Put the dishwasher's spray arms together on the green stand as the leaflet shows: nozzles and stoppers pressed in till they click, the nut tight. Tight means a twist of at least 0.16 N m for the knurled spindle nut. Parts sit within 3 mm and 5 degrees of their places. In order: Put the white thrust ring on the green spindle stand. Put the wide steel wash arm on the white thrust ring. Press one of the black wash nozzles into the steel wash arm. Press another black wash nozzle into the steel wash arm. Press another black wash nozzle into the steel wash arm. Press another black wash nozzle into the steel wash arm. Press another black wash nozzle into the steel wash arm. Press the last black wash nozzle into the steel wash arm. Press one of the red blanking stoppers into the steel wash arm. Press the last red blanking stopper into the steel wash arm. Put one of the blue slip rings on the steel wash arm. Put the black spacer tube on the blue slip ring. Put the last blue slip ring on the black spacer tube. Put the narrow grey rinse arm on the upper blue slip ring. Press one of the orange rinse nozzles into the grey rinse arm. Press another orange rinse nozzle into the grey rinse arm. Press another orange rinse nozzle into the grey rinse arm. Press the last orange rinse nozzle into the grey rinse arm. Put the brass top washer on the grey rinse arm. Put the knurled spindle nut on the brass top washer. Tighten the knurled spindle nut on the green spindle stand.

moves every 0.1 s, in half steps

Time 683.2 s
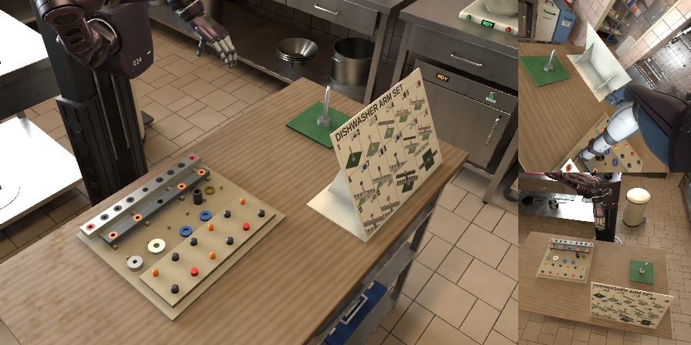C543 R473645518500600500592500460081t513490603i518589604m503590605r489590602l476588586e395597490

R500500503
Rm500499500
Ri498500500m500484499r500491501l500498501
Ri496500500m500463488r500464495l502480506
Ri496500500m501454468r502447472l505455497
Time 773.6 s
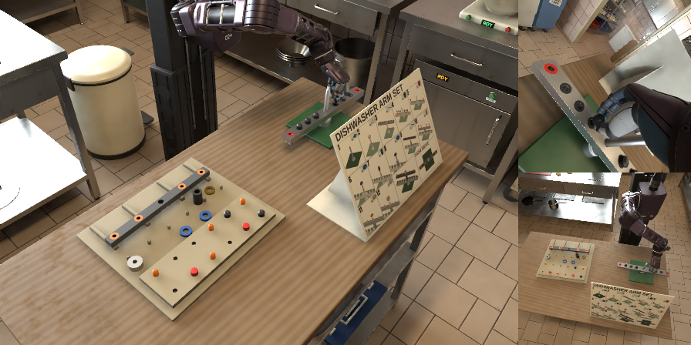C543 R565704564495599487583497445011t512528604i520552605m506551605r492536547l482535543e503627543

R502510504498500499500
R502508504497500500500
R497504500
R494502498499500502500
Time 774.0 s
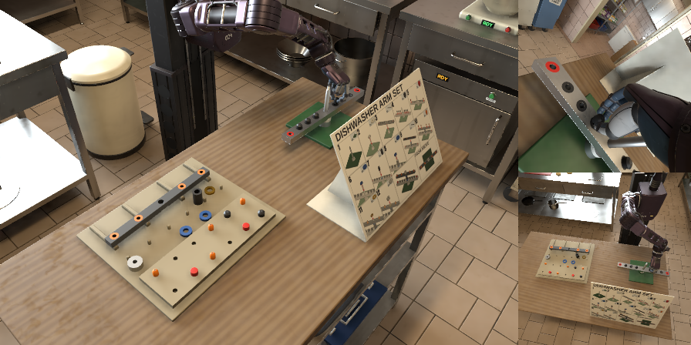C543 R565706564495599486583496445011t512528604i520552605m506551605r492536547l482535543e504628544

hold
hold
hold
R501502506495500504500
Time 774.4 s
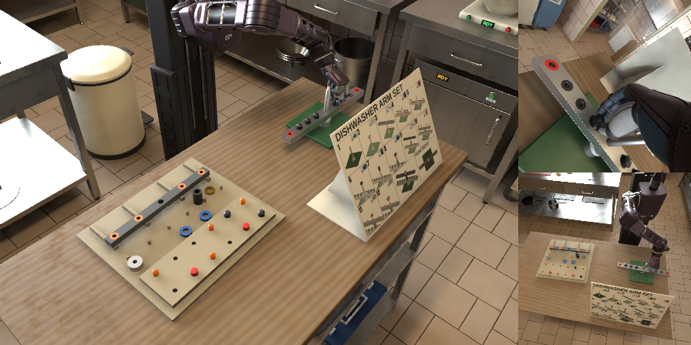C543 R564706564495599486583497445011t512528604i520552605m506551605r492536547l482535543e504628544

R501508506493500507500
R501514506
R500520503498500503500t502515495i499492497m499492497
R497526500t502517494i499491497m499491496
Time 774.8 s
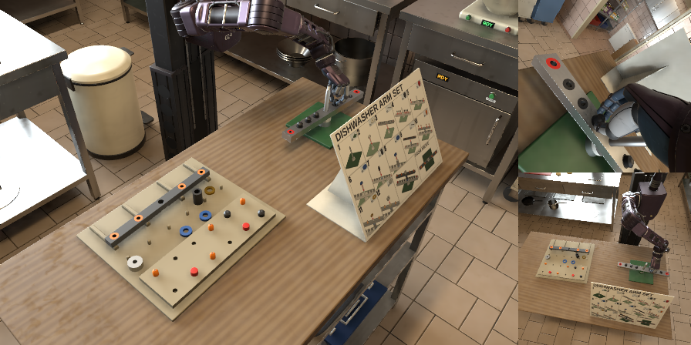C543 R565708564492598482583497445010t512528604i520551605m505550605r492536547l482535543e506629546

R497528500t503519493i499490497m499490496
R497524500t503521492i498490496
R499516502i498491497
R500506500503500500500
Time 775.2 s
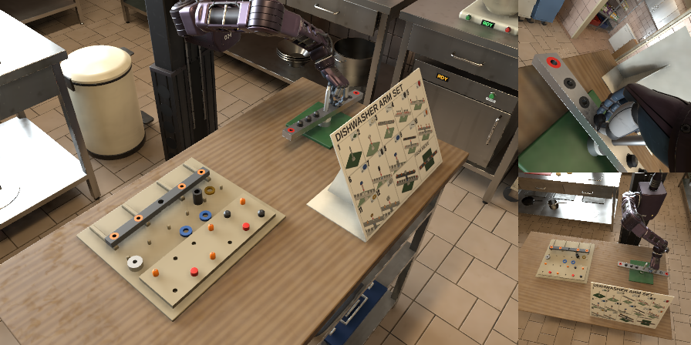C543 R564709564492598482583497445009t511529604i520551605m504551605r492536547l482535543e506630546

R500494500504500498500
R497490500506500495500
R494490501509500491500
Rm501489495
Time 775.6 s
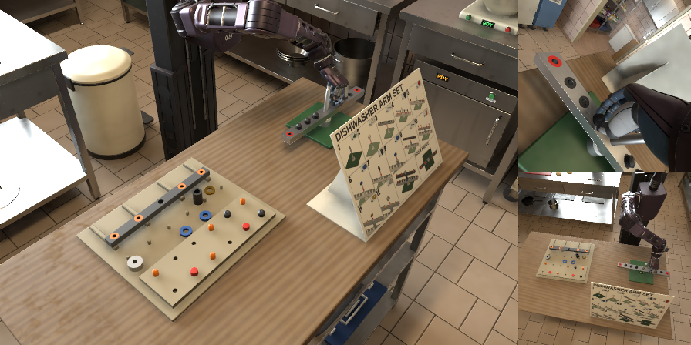C543 R564708564496599487583496445010t512529604i520552605m504551605r492536547l482535543e504630543

R498498503t502514495i499493498m501492496
hold
R499500504
hold
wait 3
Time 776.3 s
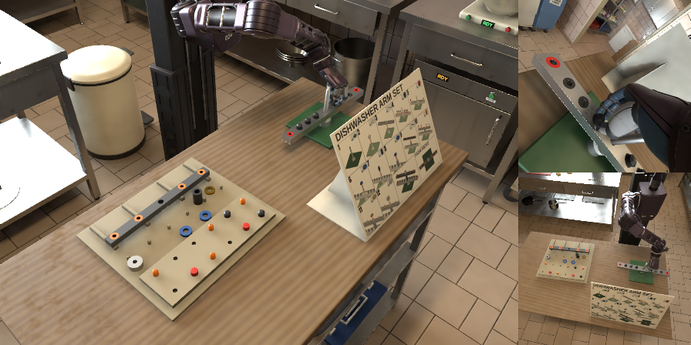C543 R564708564496599487583496445010t512529604i520552605m505551605r492536547l482535543e503630542

R496498505
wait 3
Rt501511496i499495498m500493497
Rt500504499i500498499m500498499
Rt500499500i500501500m500501500
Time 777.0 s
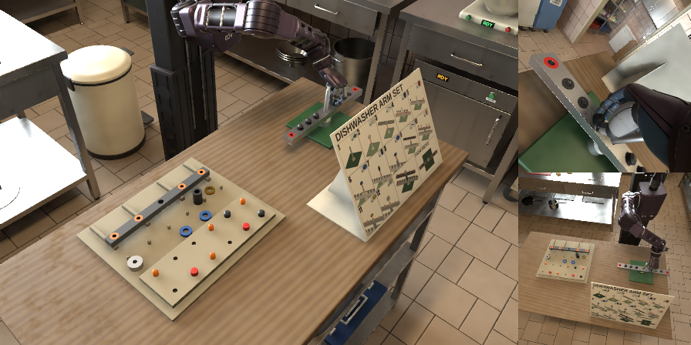C543 R564708564496599487583496445011t512528604i521552605m505552605r492536547l482535543e503630542

Rt500497500i500503500m500503500
Rt500495500i500505500m500505500
Rt500492500i500508500m500508500r500498503l500498502
Rt501494500i499505500m500506500r500499503l500499502
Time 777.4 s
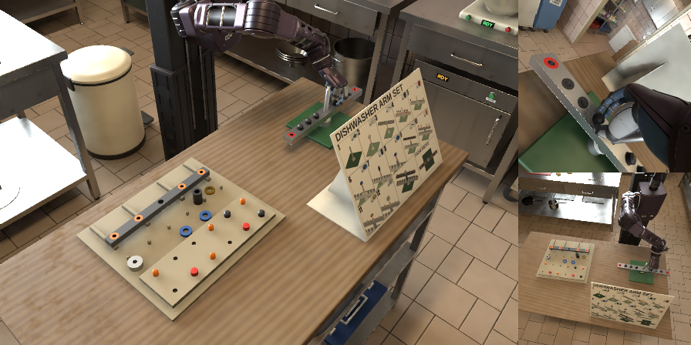C543 R563708564496599487583496445022t512523604i521558605m505557606r492536547l482535543e503630542

Ri499502500m500502500r500498506l500499505
Rr500500504l500500503
Rr500500502
R500496503r500500502l500500501
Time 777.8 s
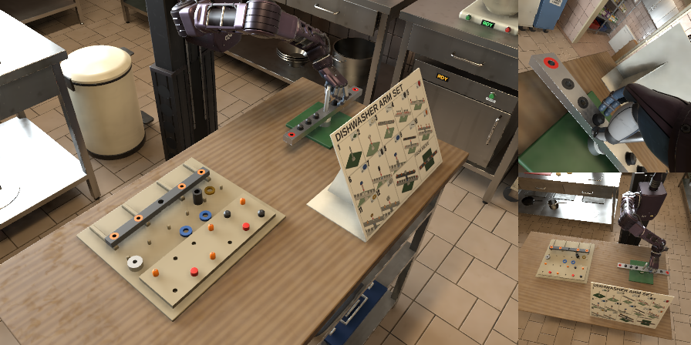C543 R563708564496599487583496445028t513519604i520560605m505560606r492535553l481534547e503630542

R504478498l500500501e495480504
R510454490l500500501
R523434475r500499502l501499502
R533428457
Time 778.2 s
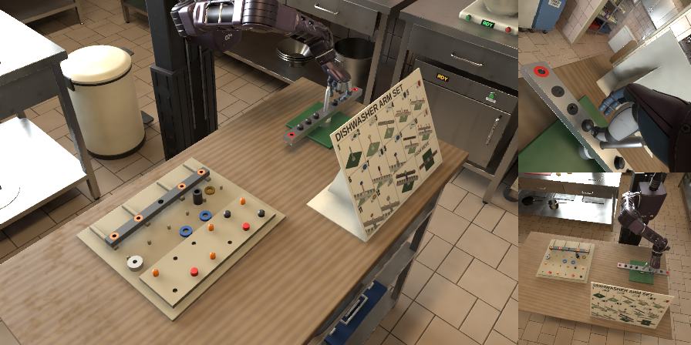C543 R566700562496599487583496445028t513519604i520560605m505559606r492534555l482533549e501625542

R534428439r500500501
R522436425501500498500
R489464413e448488460
R456494407502500497500
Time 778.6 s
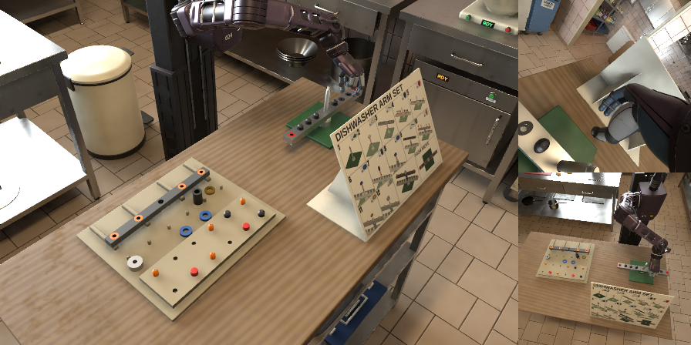C543 R570689547496599488583496445028t513519604i520560605m505559606r492534556l482533550e494622537

R437514406e420526430
R435518406502500497500e414536431
R432522407503500500500e411546436
R432522409503500500500e406546445
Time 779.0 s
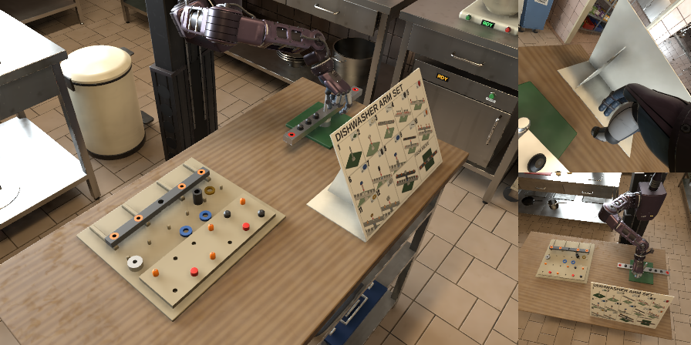C543 R557692528498600490583496445028t513519604i520560605m505559606r492534556l482533550e477628524

R432520409e410540457
R432520407501500498500
R432520407502500497500e414542473
R433522405e415544478
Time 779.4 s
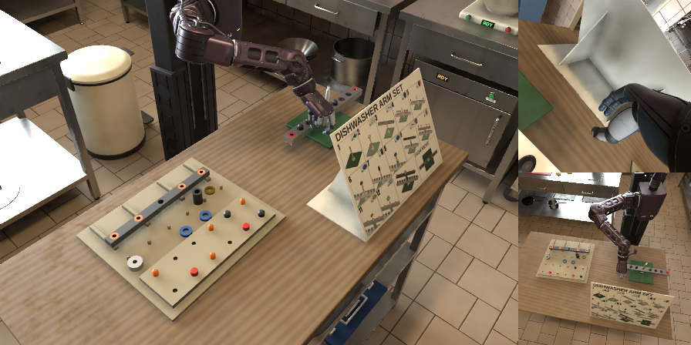C543 R543697509499600492583496445028t513519604i520560605m505559606r492534556l482533550e458636516

R432522407503500500500e423536487
R432520407503500500500e433524494
R433520408
R433520405502500497500
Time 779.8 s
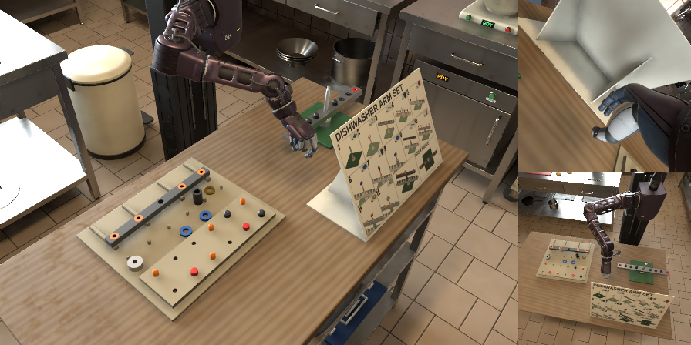C543 R529701489500600494583497445028t513519604i520560605m505559606r492534556l482533550e445642515

R432520407
R433520405502500497500
R433520408503500500500
R433520405
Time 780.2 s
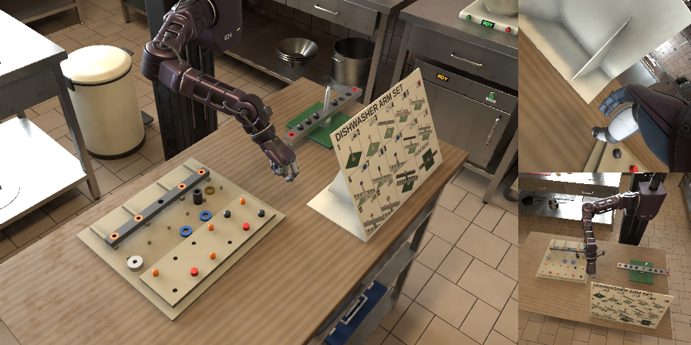C543 R516706470502600497583497445028t513519604i520560605m505559606r492534556l482533550e438647515

R435520409501500498500
R439522417
R456530438
R475538467500500500500
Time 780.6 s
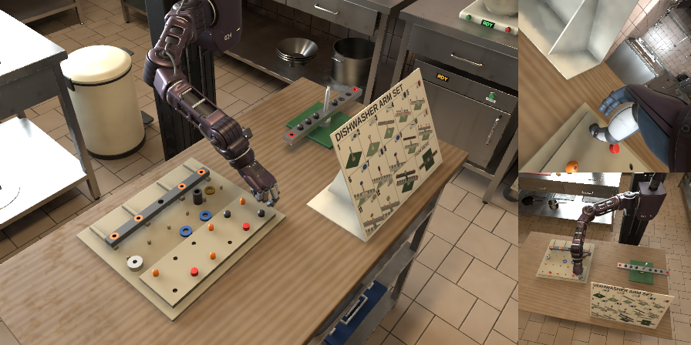C543 R504711454503600498583497445028t513519604i520560605m505559606r492534556l482533550e439652514

R489544487
R497540498
R499524502
R502508504
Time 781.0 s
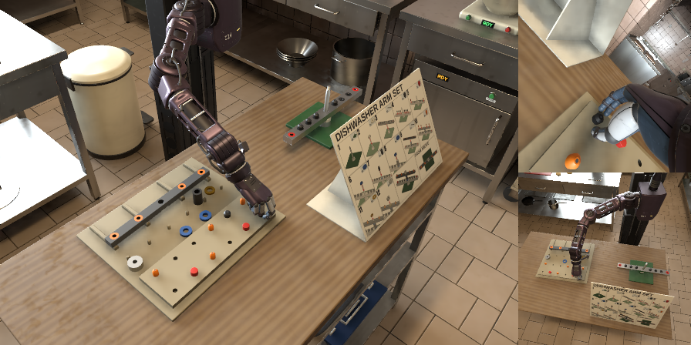C543 R502718452503600499583497445028t513519604i520560605m505559606r492534556l482533550e442656514

hold
hold
hold
hold
Rt500504500i500496500m500494499
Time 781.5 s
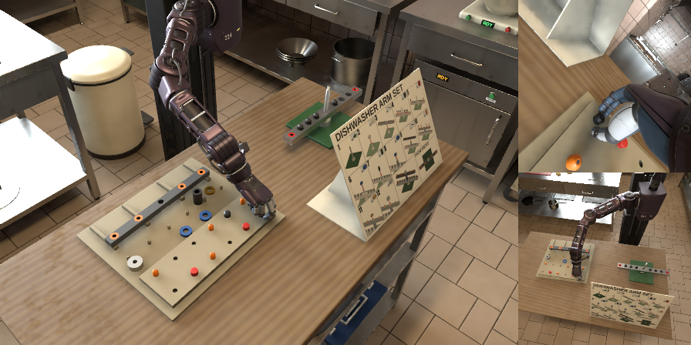C543 R503719452503600498583497445027t513519604i520560605m505559606r492534556l482533550e442656514

R502498504
Rt500504500i500496500m500495500
Rt500504500i500496500m500496500
Ri500496500m500496500
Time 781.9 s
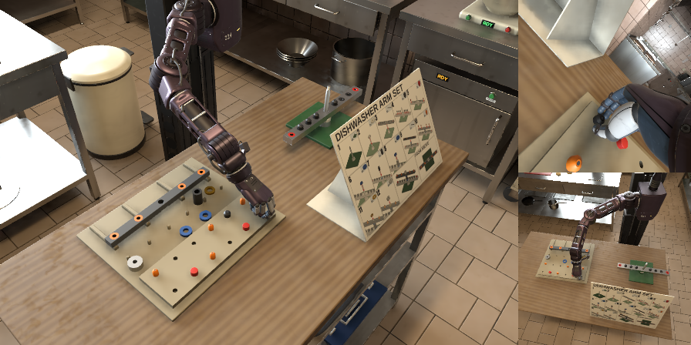C543 R503719452503600498583497445016t513525604i520554605m505552605r492534556l482533550e442656514

Rt500503500i500496500m500495500
Rt500504500i500495500m500495500
Rt500499500i500497500m500501500
Rt500508498i499497499m500497498r500500499
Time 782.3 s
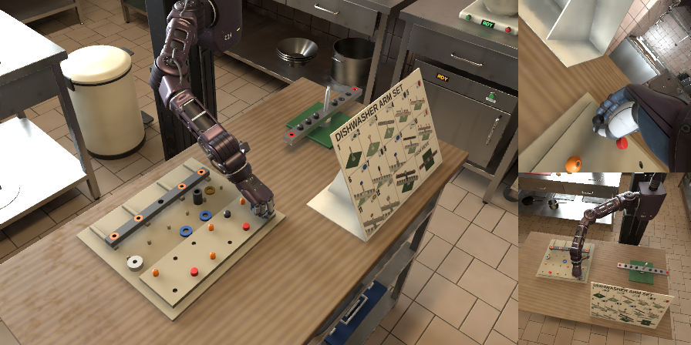C543 R503718452503600498583497445014t513525605i520551606m505551606r492534556l482533550e442656514

Rt501516494i499494497m499492496r500500497l500500498
hold
R500494503t502515495i499492498l501500498
R500478503r500500498l501501498e498484499
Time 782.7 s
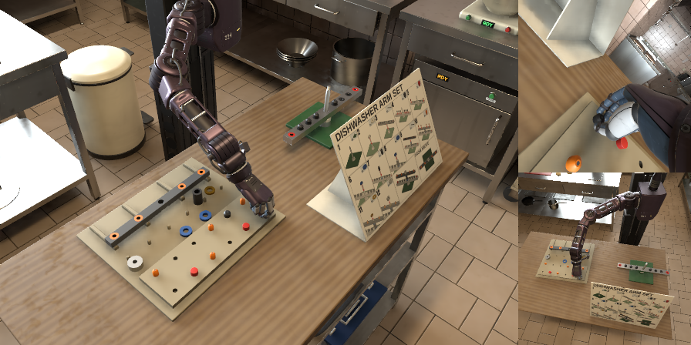C543 R503718452503600498583497445010t513528604i520552605m504549605r492534553l483533548e442656514

R506458509t501513496i498491497r500500498
R531452532r500500498l500500498
R560456558
R580466574t501515495r500500498l500500498
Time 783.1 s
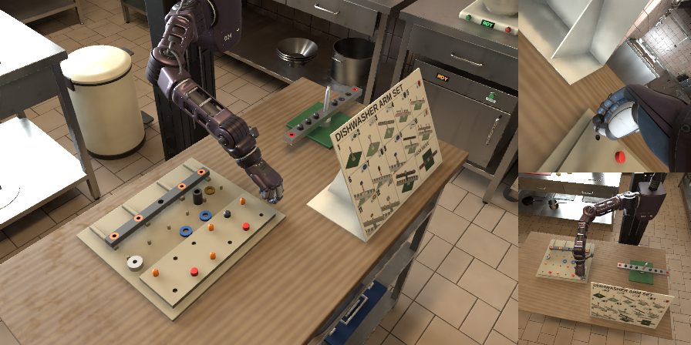C543 R511710459503600498583497445010t513527604i520551605m504548605r492534551l482533546e441650514

R588472580t501517494i498490497m500493497r500500498
R589474581t502519493i498489496m500492496r500500498l500501498
R589474581t502520493i498488496m500491496r499501498
R588474580t502520492
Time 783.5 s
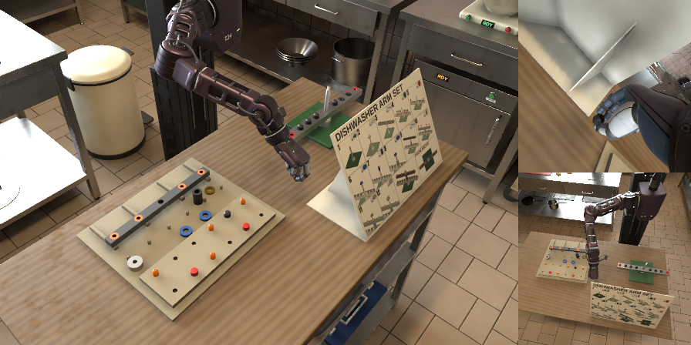C543 R528705474502600498583497445009t513528604i520552605m504549605r492534548l482534544e447645514

R589476581l500501499
R588474583
R585474584
R581476586t502519493i498487495r500501499
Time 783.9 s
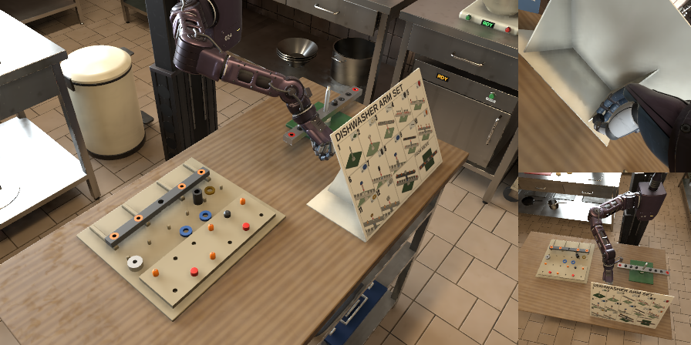C543 R546700490502600498583497445009t513528604i520552606m504549605r491535547l482535543e459641516

R579478589e566480518
R572480596e564476521
R565480601e557476524
R556482607e556480525
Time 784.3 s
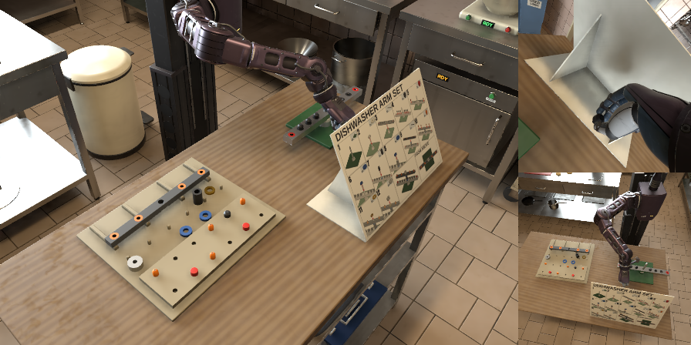C543 R561696509503600498583497445009t513528604i520551605m504548605r491535547l482535543e473636520

R549482609e556480528
R539484614e549480528
R532488617e549480531
R522490620e548482532
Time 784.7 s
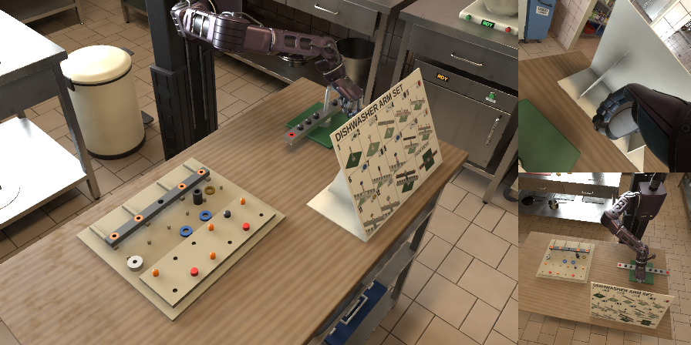C543 R569693531503600498583497444009t513528604i520551605m504548605r491535547l482535543e484632526

R515492619e546480535
R508494622
R503496623
R502500620e549486545
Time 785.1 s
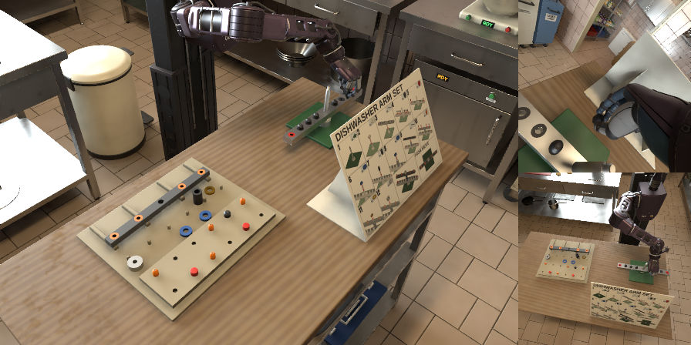C543 R570693555503600498583497444009t513528604i520551605m504548605r491535547l482535543e493629533

R500508613e550482553
R501528592e546498545
R500546564e538518532
R499552532e526528516
